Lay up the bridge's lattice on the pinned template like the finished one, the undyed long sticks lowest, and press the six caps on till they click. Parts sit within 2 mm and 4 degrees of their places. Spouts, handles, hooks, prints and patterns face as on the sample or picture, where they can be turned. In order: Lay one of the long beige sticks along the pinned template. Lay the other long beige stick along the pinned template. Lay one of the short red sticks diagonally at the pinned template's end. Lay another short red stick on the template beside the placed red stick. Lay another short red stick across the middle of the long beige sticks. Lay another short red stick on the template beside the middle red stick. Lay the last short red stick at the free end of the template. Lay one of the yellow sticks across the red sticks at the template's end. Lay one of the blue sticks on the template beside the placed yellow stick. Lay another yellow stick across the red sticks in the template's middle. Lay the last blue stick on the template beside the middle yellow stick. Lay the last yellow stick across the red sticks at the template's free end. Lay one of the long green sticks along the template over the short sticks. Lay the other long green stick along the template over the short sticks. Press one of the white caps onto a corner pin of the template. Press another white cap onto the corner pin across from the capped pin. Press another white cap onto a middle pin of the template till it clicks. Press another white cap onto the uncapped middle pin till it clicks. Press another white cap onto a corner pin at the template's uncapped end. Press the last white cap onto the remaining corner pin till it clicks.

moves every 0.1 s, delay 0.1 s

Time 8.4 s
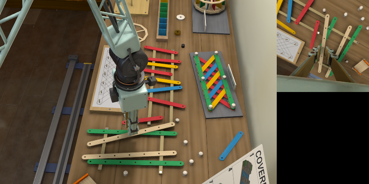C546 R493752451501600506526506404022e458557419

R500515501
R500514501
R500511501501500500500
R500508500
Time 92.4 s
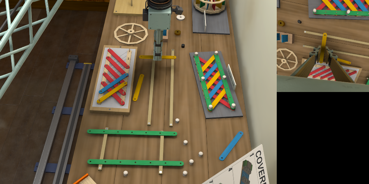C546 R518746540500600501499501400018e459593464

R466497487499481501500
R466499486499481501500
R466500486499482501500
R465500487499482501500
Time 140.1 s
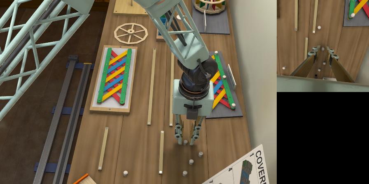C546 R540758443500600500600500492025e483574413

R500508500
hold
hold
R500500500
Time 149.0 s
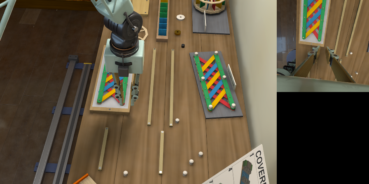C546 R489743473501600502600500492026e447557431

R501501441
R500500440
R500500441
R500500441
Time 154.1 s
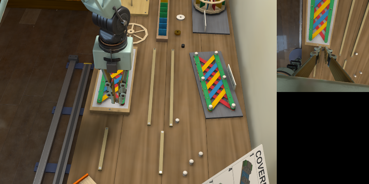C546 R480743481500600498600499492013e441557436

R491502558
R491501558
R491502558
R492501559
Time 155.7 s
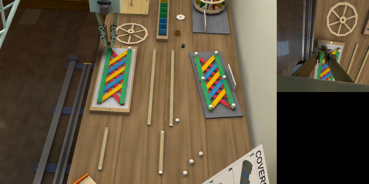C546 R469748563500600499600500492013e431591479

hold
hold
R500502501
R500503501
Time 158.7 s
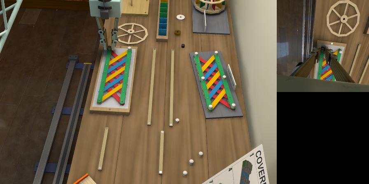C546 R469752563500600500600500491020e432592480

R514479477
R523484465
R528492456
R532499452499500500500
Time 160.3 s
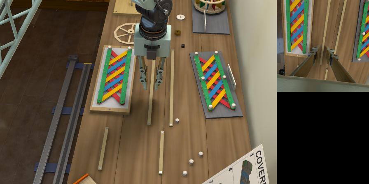C546 R513744493500600501600501491026e459569438

R531500452
R531500452
R532500452
R532500451
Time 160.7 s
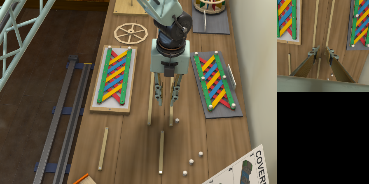C546 R526743473500600501600501491026e467567426

R532500451
R531501452
R531501452
R531503452
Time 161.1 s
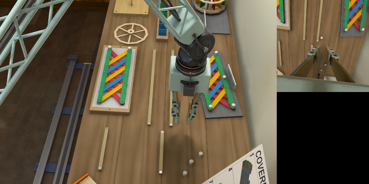C546 R539744452499600501600501491026e475567414

R530507454
R523517465
R516524477
R508524490
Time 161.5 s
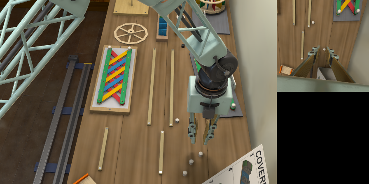C546 R550747433499600501600501491026e484570403

R503518497
R499509501
hold
hold
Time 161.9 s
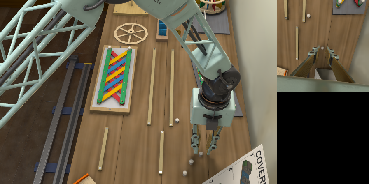C546 R552754431499600500600501491026e488575404

hold
R500505500
R500509500
R500512500
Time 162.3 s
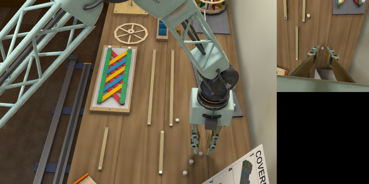C546 R552755431500600500600500491026e488575404

R500510500
R500508500
R501507500
R500504500
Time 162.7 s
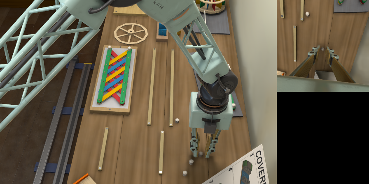C546 R552759431500600500600500491026e490578405

hold
hold
hold
R500500500500500500474
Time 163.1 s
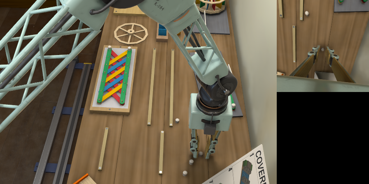C546 R552760431500600500600500491026e491578405

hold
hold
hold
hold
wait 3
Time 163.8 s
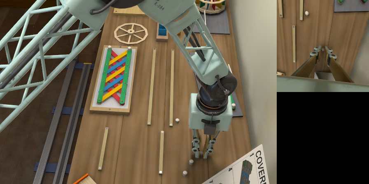C546 R552760431500600500600500491013e491578405

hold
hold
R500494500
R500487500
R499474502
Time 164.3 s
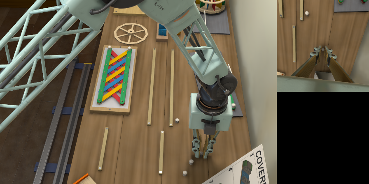C546 R552760431500600500600500491012e490578405

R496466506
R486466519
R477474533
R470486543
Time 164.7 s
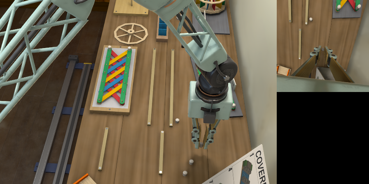C546 R550747434501600501600499491014e483570404

R467495545
R467500546
R467501546
R467500546
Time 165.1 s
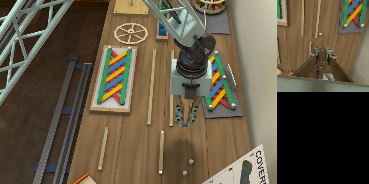C546 R537744452501600499600499491013e473567415

R467500547
R467500547
R467500547
R467501546
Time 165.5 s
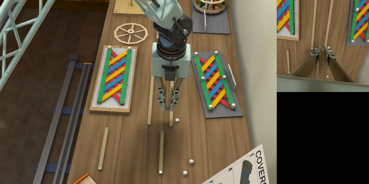C546 R524743472501600499600499491012e465566427

R467500546
R467501546
R467501546
R467501546
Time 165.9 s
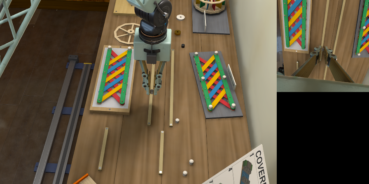C546 R510743491501600499600499491012e457568438

R467500546
R467501546
R468502544
R473506538
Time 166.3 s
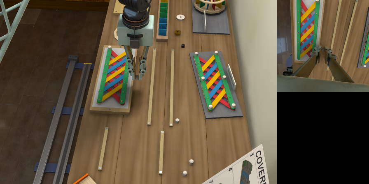C546 R497744510501600499600499491012e448571450

R479510530
R488513518
R495513507
R500508500
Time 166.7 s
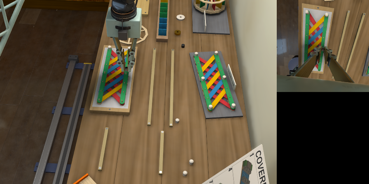C546 R488747523501600499600499491012e443575458

hold
hold
R500500500
hold
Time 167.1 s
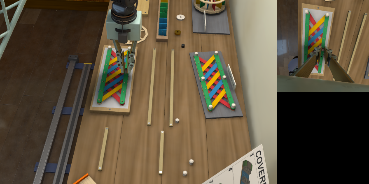C546 R487749523500600500600500491012e444576458

R500502501
R499503501
R499505500
R499505500
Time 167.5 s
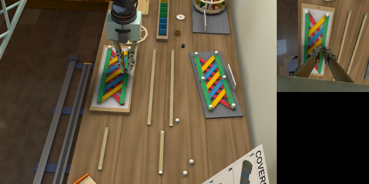C546 R487750524500600500600500491012e444576459

R500506500
R501505500
R501505500
R500504500
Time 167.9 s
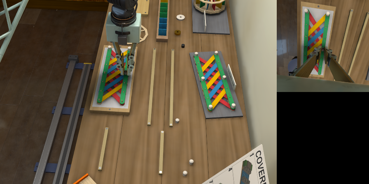C546 R487752524500600500600500491012e445578460

R500505500
R500507500
hold
hold
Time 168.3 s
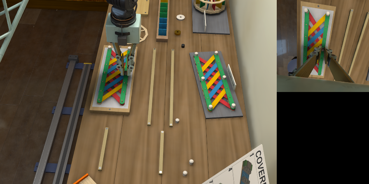C546 R487753524500600500600500491012e445578460

R500503500
R500500500
R500499500
hold
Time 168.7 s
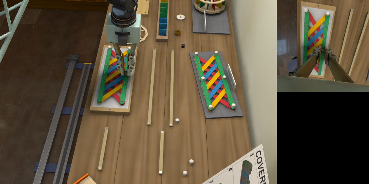C546 R487753524500600500600500491012e445578460

hold
R500499500500500500510
R500499500500500500508
hold
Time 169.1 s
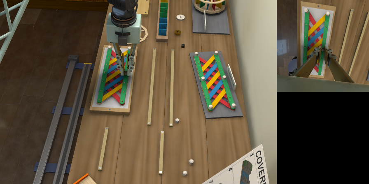C546 R487753524500600500600500491012e445578460

hold
hold
hold
R500494500500500500506
R501488499
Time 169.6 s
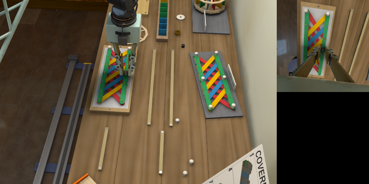C546 R487752524500600500600500491021e445578460

R506480490
R512479479
R520485465
R525493456
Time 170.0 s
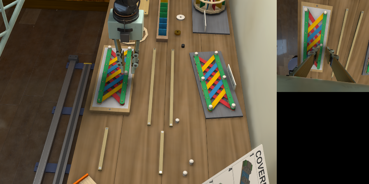C546 R490744518500600501600500491027e445573455

R528499451
R528499451
R528499451
R529501451
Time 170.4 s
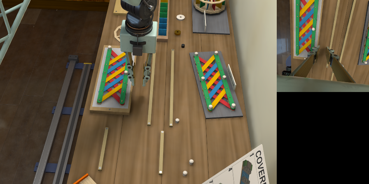C546 R502743498500600502600501491027e451567443

R529500450
R529500451
R528500451
R528501451
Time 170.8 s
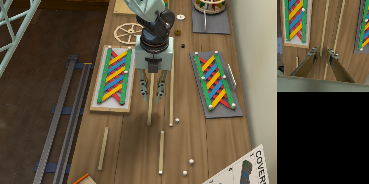C546 R513743477499600502600501491027e459565431

R528500451
R528500451
R528500451
R529500451
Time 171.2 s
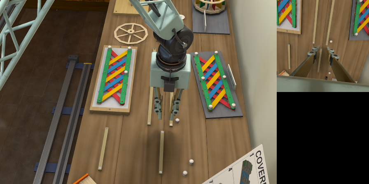C546 R525744457499600502600501491027e467563419

R529500451
R528501451
R527504452
R526508455
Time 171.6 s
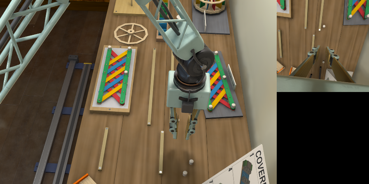C546 R536744436499600502600501491027e474563406

R521517466
R513524478
R506524491
R502517498
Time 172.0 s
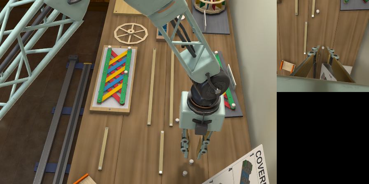C546 R543751423499600502600501491027e483567398

R500508501
R500503500
R500500500
hold
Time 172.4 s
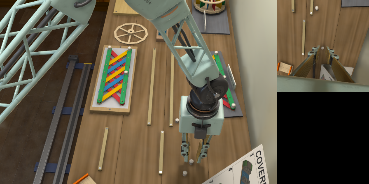C546 R544754423500600500600500491027e485570400

hold
hold
R499504500
R499509500
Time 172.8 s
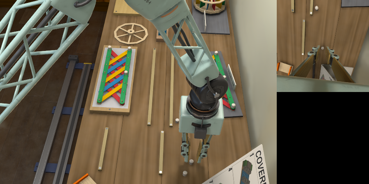C546 R544754423500600500600500491027e485570400

R499512500
R500511500
R500509500
R500507500
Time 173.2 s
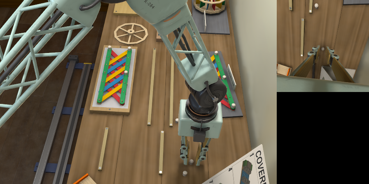C546 R543759423500600500600500491027e487573401

R500504500
hold
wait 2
R500500500500500500473
hold
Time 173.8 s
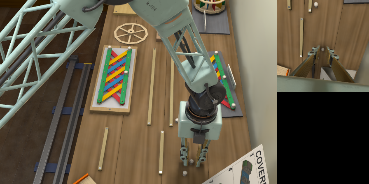C546 R543760423500600500600500491027e488574401

hold
hold
hold
hold
